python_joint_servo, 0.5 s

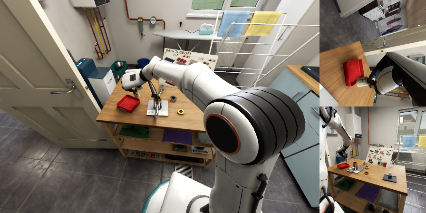R joints -46 18 93 42 42 -131, 484 578 160, 48 31 -82, -49 87 4, 0, tips 17 54 175, 24 77 177, 10 64 89, -14 61 80, -31 59 72. Torso joints 432. Base. Camera 13 190 647, 61 27 -74, 40 -92 0
arm.servo_j([-0.798, 0.316, 1.629, 0.728, 0.738, -2.280])
arm.gripper.move(0.000)
arm.move_thumb(0.017, 0.054, 0.175)
arm.move_index(0.024, 0.077, 0.177)
arm.move_middle(0.010, 0.064, 0.089)
arm.move_ring(-0.014, 0.061, 0.080)
arm.move_little(-0.031, 0.059, 0.072)
torso.move(0.432)
base.move(0.000, 0.000, 0.000)

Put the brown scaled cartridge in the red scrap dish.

arm.servo_j([-0.862, 0.470, 1.516, 0.800, 0.742, -2.388])
arm.move_thumb(0.028, 0.088, 0.160)
arm.move_index(0.029, 0.045, 0.160)
arm.move_middle(0.010, 0.064, 0.090)
arm.move_ring(-0.014, 0.062, 0.079)
arm.move_little(-0.030, 0.059, 0.072)
